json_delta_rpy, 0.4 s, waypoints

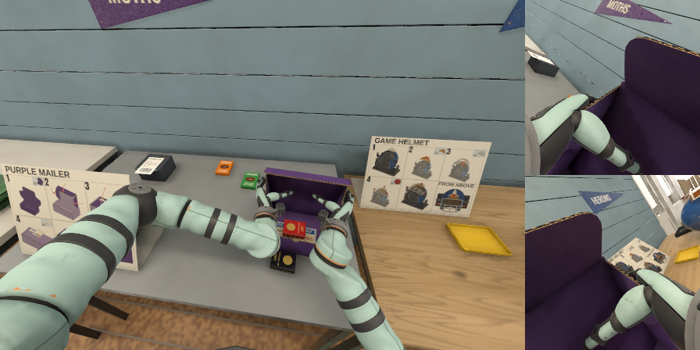R 560 -118 174, 92 39 -10, 39 -92 4, 81, tips 13 -11 103, 18 85 105, 3 89 105. L 573 39 172, 83 -55 -11, -56 -83 -4, 81, tips 13 10 103, 18 -84 106, 4 -89 105. Base. Head 9 35. Camera 143 14 599, 73 13 -67, 16 -99 -2

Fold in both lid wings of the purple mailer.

{"right": {"position": {"x": -24.6, "y": 7.8, "z": -18.1}, "rotation": {"roll": -1.0, "pitch": -6.2, "yaw": 0.9}, "grip": 0.89, "thumb": {"thumb_x": -0.3, "thumb_y": 0.7, "thumb_z": 0.3}, "index": {"index_x": -1.2, "index_y": -11.0, "index_z": 2.4}, "middle": {"middle_x": 0.0, "middle_y": -0.1, "middle_z": 0.0}}, "left": {"position": {"x": -25.1, "y": -1.0, "z": -19.5}, "rotation": {"roll": -1.0, "pitch": -6.2, "yaw": -0.5}, "grip": 0.87, "thumb": {"thumb_x": -0.4, "thumb_y": 0.4, "thumb_z": -0.3}, "index": {"index_x": -1.4, "index_y": 10.5, "index_z": 1.3}}}
